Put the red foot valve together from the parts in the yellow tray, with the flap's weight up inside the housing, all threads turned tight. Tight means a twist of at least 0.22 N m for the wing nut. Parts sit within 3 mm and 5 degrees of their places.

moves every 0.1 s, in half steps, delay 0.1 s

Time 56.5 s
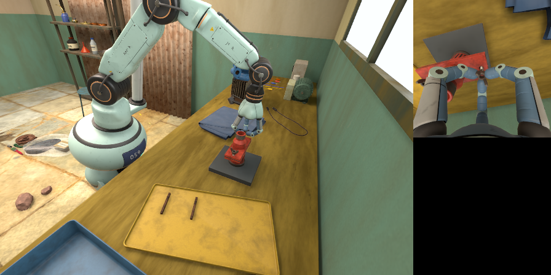C534 R541602409496600505593502535012t500484631i513507632m490506631e469497416

R500516500
R500512500
R500508500500504500500
R500504500498522501500
R498502501499542502500
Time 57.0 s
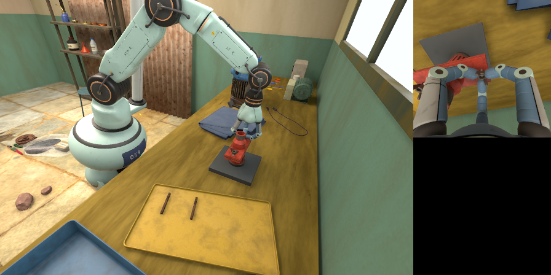C534 R541605408496600505595502533012t500484631i513507632m490506631e470498416

R498502501499560502500
R500502500497572503500
R501502502497566503500i493497496m504498498
R501502502499550502500
R501502502500528500500
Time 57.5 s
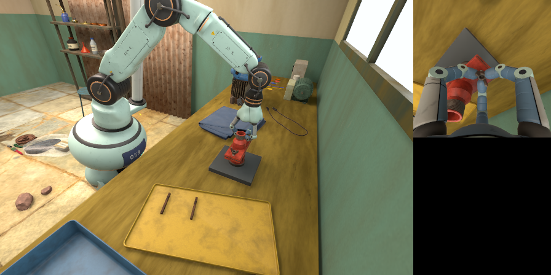C534 R541605408496600504598505479012t500484631i512507632m490506631e470498416

R501502502500510500500
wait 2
R501500502t500502499i497498499m502500499
R501498502t500501500i499500500m501500500
Rt500498500i502501500m498501500
R501496502t500496500i504502500m497502500
